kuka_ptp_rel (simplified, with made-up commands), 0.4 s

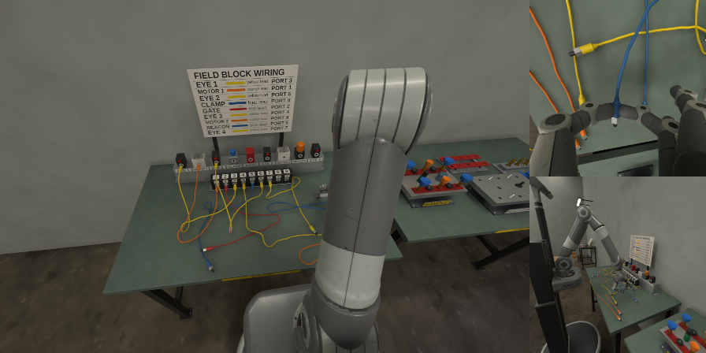R joints 5 23 -25 129 23 25 -55, 468 -210 86, 17 -7 -98, 98 -8 18, 5, tips 0 -17 157, 30 95 176, 0 11 160, -30 95 176. Torso joints 796. Base. Head -8 47. Camera 19 146 815, 67 -9 -73, -14 -99 0

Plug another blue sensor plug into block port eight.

PTP_REL {A1 -8.28, A2 -14.64, A3 1.16, A4 5.86, A5 -10.12, A6 3.48, A7 -0.64}
GRIP(0.0)
